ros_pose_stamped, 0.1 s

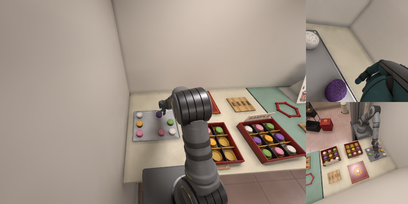R 531 50 78, -1 0 -100, 96 27 -1, 32, tips 13 9 104, 12 70 106, 5 36 62. Base. Head -5 48. Camera 19 153 731, 67 -5 -74, -8 -100 0
pose: {position: {x: 0.5312, y: 0.0498, z: 0.0778}, orientation: {x: -0.603, y: -0.798, z: 0.002, w: 0.002}}
gripper: {position: 0.0320}
thumb: {thumb_x: 0.0130, thumb_y: 0.0087, thumb_z: 0.1041}
index: {index_x: 0.0123, index_y: 0.0702, index_z: 0.1056}
middle: {middle_x: 0.0055, middle_y: 0.0362, middle_z: 0.0621}
base: {forward: 0.0000, left: 0.0000, turn_left: 0.000}
head: {pan: -0.081, tilt: 0.830}

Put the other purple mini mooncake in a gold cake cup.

pose: {position: {x: 0.5455, y: 0.0653, z: 0.0614}, orientation: {x: -0.612, y: -0.791, z: 0.002, w: -0.001}}
thumb: {thumb_x: 0.0128, thumb_y: 0.0088, thumb_z: 0.1041}
index: {index_x: 0.0123, index_y: 0.0699, index_z: 0.1056}
middle: {middle_x: 0.0055, middle_y: 0.0363, middle_z: 0.0613}
head: {pan: -0.083, tilt: 0.830}
